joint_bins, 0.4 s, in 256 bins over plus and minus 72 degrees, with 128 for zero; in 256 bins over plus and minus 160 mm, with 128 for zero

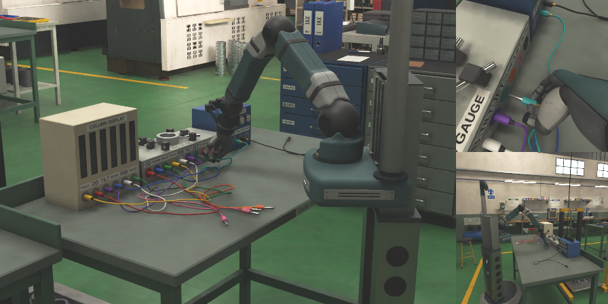R joints 51 43 101 14 94, 461 -444 29, 67 13 -73, -51 -63 -58, 1, tips 16 35 106, 18 56 109, 6 46 62. Torso joints 665. Base. Camera 295 1942 767, 4 -96 -28, -100 -4 0

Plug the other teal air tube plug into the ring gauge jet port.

127 130 124 130 129 0 128 128 128 128 128 128 128 128 128 128 128 128 128
